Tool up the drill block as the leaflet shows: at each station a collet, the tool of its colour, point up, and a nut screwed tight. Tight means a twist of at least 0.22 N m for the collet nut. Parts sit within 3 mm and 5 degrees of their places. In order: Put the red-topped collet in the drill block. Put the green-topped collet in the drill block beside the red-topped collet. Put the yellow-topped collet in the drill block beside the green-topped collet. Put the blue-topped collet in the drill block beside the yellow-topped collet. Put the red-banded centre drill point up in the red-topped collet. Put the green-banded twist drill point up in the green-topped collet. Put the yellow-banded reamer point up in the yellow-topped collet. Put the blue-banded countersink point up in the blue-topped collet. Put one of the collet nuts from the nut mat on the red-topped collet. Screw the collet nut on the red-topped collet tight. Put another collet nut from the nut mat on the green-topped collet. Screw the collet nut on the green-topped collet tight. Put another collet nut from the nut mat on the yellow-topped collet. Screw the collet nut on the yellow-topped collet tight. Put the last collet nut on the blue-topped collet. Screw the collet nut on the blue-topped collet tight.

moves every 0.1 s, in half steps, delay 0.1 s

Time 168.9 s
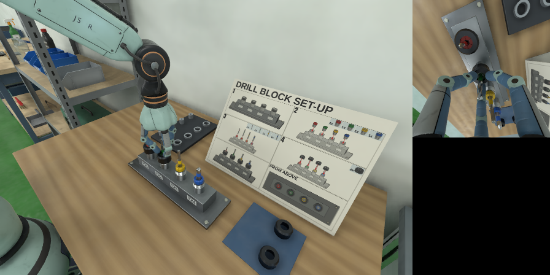C536 R470590359500600500598500521019t500483646i516509646m485509647e402484326

R500500500500388500500
R500500500500390500500
R500500500500390500500
R500500500500390500500
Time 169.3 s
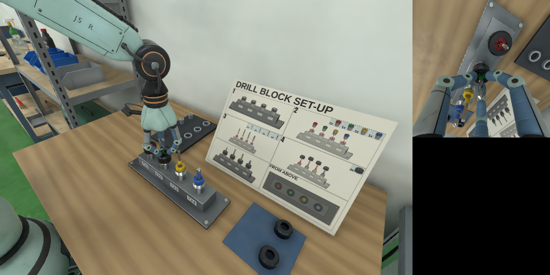C536 R469590359500600500550500587019t500483646i516509646m485509647e402484326

R500500500502390500500
R500500500502390500500
R500500500500390500500
R500500500500388500500
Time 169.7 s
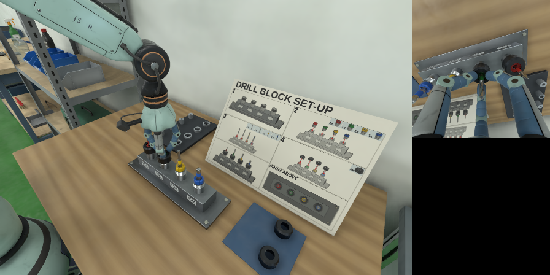C536 R470590359500600500471500596019t500483646i516509646m485509647e402484326

R500500500500396500500
R500500500500436500500
hold
hold
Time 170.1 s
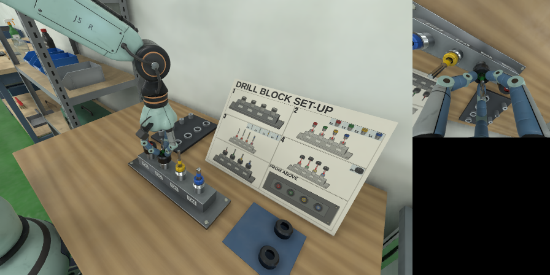C536 R470590359500600500422500562019t500483646i516509646m485509647e402484326

hold
R500508500
R500514500500508500500
R500512500500546500500
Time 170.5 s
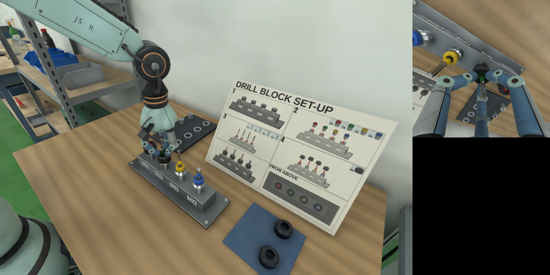C536 R470590360500600500423500564018t500483646i515508646m486509646e403484326

R500510498498586500500m499500501
R500510498498608502500m498499501
R500510498498612502500i500501501
R500510498498612500500
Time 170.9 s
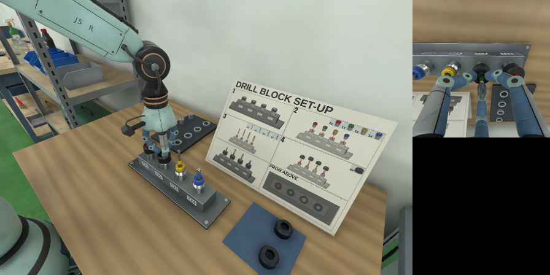C536 R470590359500600500484500599018t500482647i515508646m487509646e403484326

R500510500498612500500i500502502m497498502
R500510500498612502500
R500510500500612502500t500501500m497499502
R500512500498612500500i501503502m497499502
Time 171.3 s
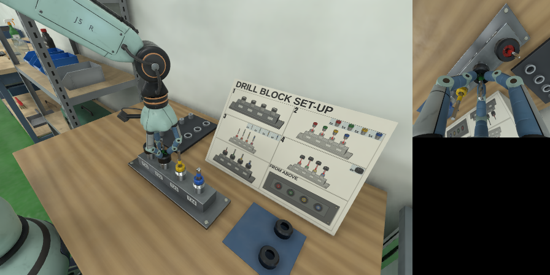C536 R470590359500600500562499578017t500482647i514507646m486508646e403484326

R500512500498610500500i501504502
R500512500500610502500i502504502
R500512500500612502500i502505502m497500502
R500512500498612502500t500502500i503505502
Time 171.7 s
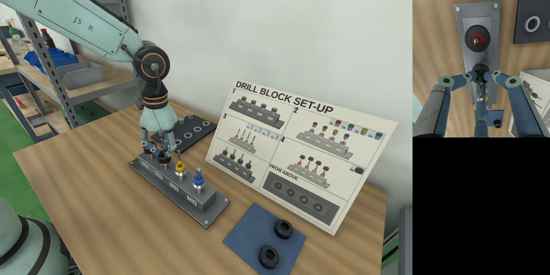C536 R470590359500600500600500509017t500482647i513507646m486508646e403484326

R500512500498612502500t500502499m496500502
R500512500500614500500i504505502
R500512500500614500500t500502499i504505502
R500512500500614500500
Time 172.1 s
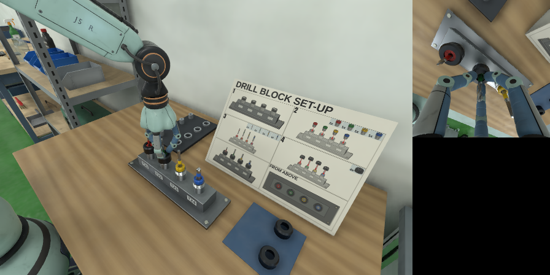C536 R469590359501600500573500432017t500482647i513508646m485509646e402484326

R500512502500612502500i505505502
R500512502500612500500i505505502
R502512500500610500500
R502512500500610500500i505504502
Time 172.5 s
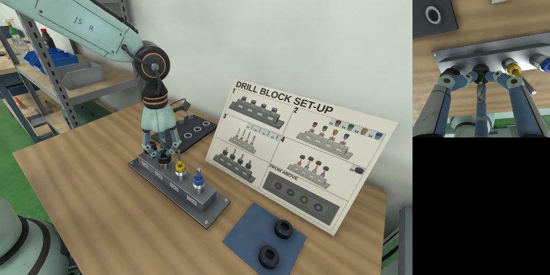C536 R469590359500600500500500400018t500483647i514509646m485509646e403484326

R502512500500612500500
R502512502500614500500
R502510502498606500500
R502504500498566500500i505503503m496498502
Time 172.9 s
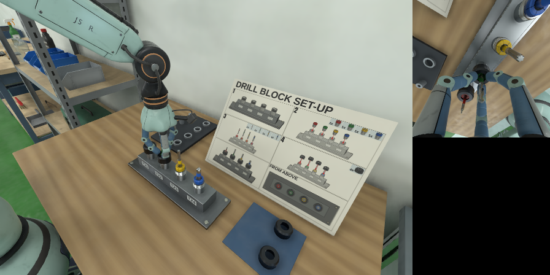C536 R469590359500600500428500431018t500484646i514510646m485510647e403484326

R500500500500516500500t500499500i505502503
R500498500502460500500i500498500
R500500500502416500500i497496498
R500500500500396500500
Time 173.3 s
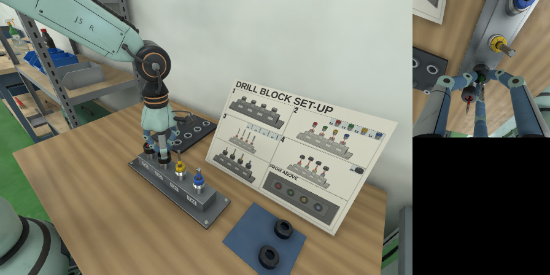C536 R470590359500600500445500416022t500483646i518511648m482507648e403484326

R500500500500390500500i497498499m500501500
R500500500502388500500m502502499
R500500500502388500500m503501498
R500500500502390500500
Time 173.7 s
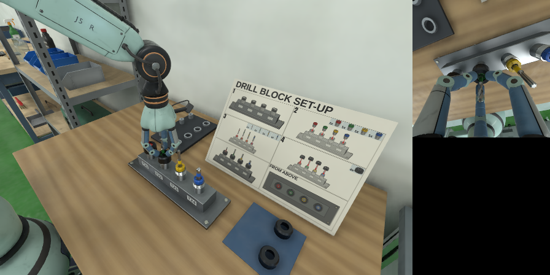C536 R469590359500600500524500403019t500483646i515509647m483508647e402484326

R500500500502390500500
R500500500500390500500
R500500500500390500500
R500500500502390500500
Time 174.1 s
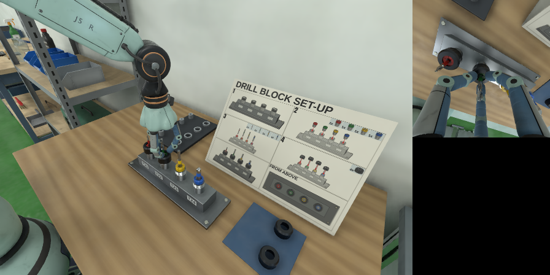C536 R469590359500600500587500452018t500483646i515509647m485508646e402484326

R500500500502388500500
R500500500500388500500
R500500500500392500500
R502502500500392500500
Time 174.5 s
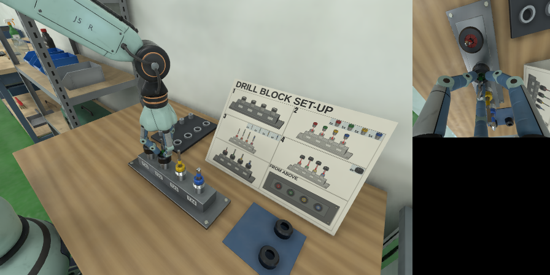C536 R469590359500600500595500531018t500483646i515509647m485508646e402484326

R502500500502388500500
R500500500502388500500
R500500500500390500500
R500500500500390500500
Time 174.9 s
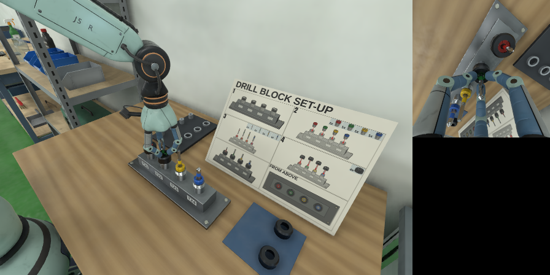C536 R470590359500600500541500591018t500483646i515509647m485508646e402484326

R500500500500390500500
R500500500500392500500
R500500500500390500500
R500500500500390500500
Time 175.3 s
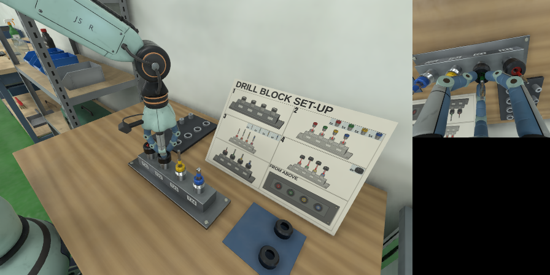C536 R470590359500600500461500592018t500483646i515509647m485508646e402484326

R500500500500398500500
R500500500500436500500
R500500500500476500500
hold
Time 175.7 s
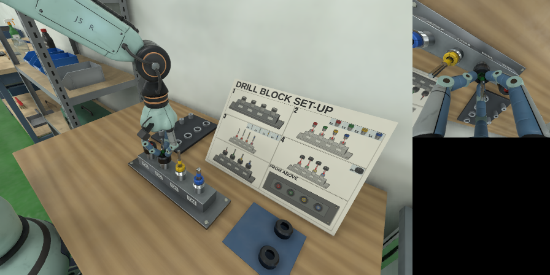C536 R470590359500600500422500562018t500483646i515509647m485508646e402484326

hold
R498508500
R498514500500508500500
R500512500500546500500
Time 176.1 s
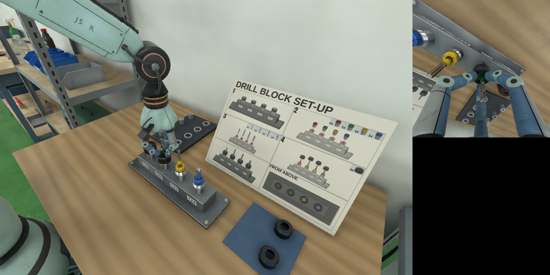C536 R469591359500600500423500564017t500483646i514507646m485508646e403484326

R502510500500588500500i501501501m500501501
R502510500500608500500i501503501
R502510500498610500500
R502510500498612500500i501504501
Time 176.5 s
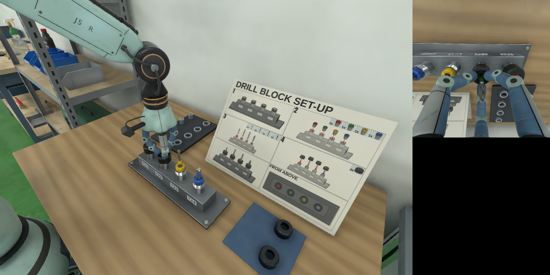C536 R469591359500600500484500599017t500483646i515507646m486509646e403484326

R502510500498612500500m498500502
R500510500498614500500i501504502
R500510500500612500500i501505502m497501502
R500510500500612500500i502505502m496501502
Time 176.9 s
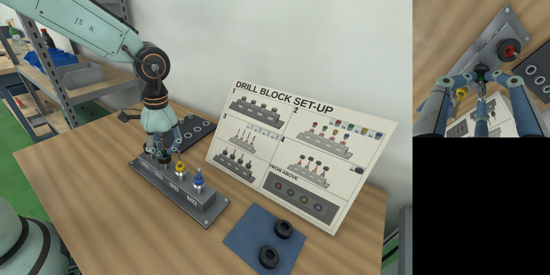C536 R470591359501600500561499579016t500482646i514507646m487508646e403484326

R500510500500612502500
R500510502498612502500i503505503m495501503
R500510502498612502500
R500510500500612500500m495501503
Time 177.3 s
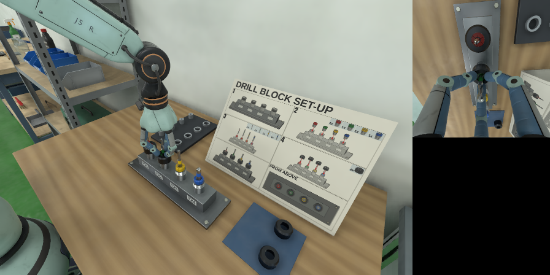C536 R469591359500600500600500509016t500482646i513508646m487509646e403484326

R500510500500614500500i504505503m495501503
R500510500500614502500m494501503
R502512500500612502500i505505503
R502512500498612500500
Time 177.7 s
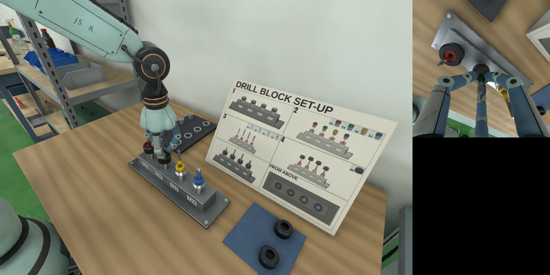C536 R470591359500600500574500432016t500482646i513508646m486509646e403484326

R500512500498612500500i506505503m494501503
R500512500500612500500
R500512500500614500500i507505503m493501503
R500512500500612500500
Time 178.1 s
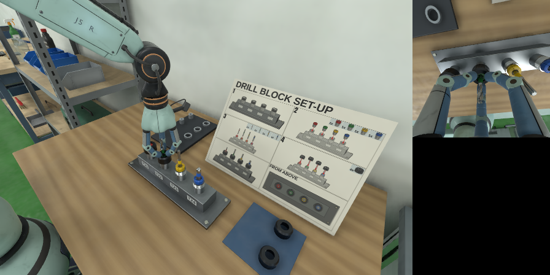C536 R469591359500600500500500400017t500482646i513508646m486509646e403484326

R500512502500612500500i508506503
R500512502500614500500
R502512500500606500500m492500503
R502512500500568500500
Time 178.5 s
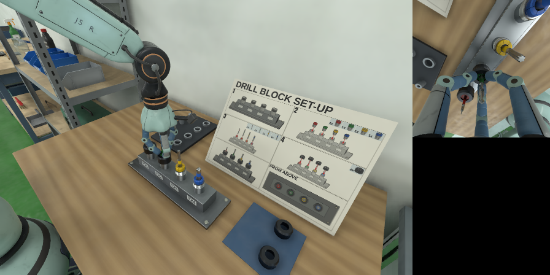C536 R470591359500600500428500430019t500482646i516508646m486510647e403484326

Rm492499503
R500512502500506500500
Ri505505503
Rm492498503
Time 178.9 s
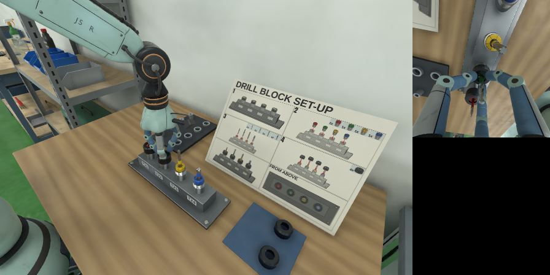C536 R470591359500600500421500439019t500482646i516509647m486510647e403484326

R500510502
R500504502i504505503m491498503
R500500502500494500500m491497502
R500498502500458500500i499500499
R500500500500418500500i496496498
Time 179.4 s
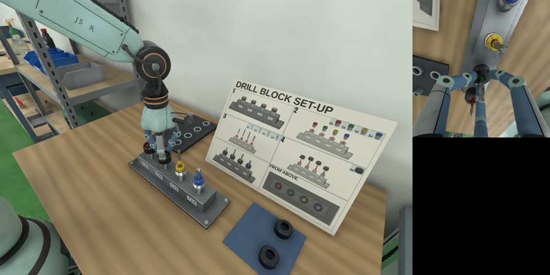C536 R470590359500600500429500429026t500483646i519513649m479507648e403484326

R500500500502398500500m503501499
R500500500502396500500m506502498
R500500500502396500500i498498499m507501498
R500500500500396500500t500494500i504502499m499504499
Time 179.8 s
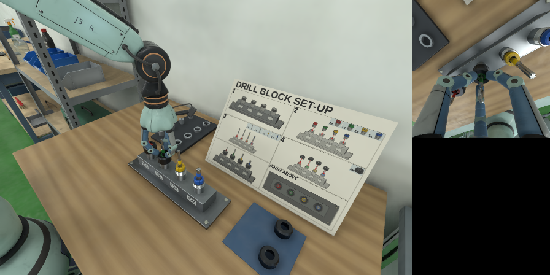C536 R470590359500600500499500400020t500483646i516509647m483509647e403484326

R500500500500396500500t500486500i512507499m489507499
R500500500500404500500m489507500
R500504500500440500500
R500506500500478500500t500497500
